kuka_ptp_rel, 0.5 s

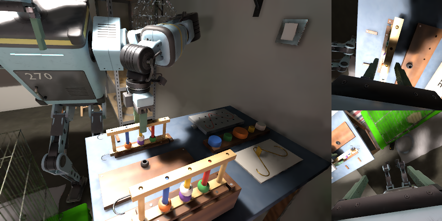R joints 143 2 -66 94 113 -112 101, 362 47 1080, 0 0 -100, 0 -100 0, 110. L joints -8 113 38 123 101 -76 153, 424 355 854, 0 1 -100, 96 27 0, 45. Torso joints 305. Base. Camera 867 341 1153, -85 19 -48, 18 98 5

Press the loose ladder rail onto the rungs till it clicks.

L: PTP_REL {A1 2.09, A2 -0.01, A3 0.65, A4 -0.26, A5 1.93, A6 -2.03, A7 -0.51}
L: GRIP(45.2)
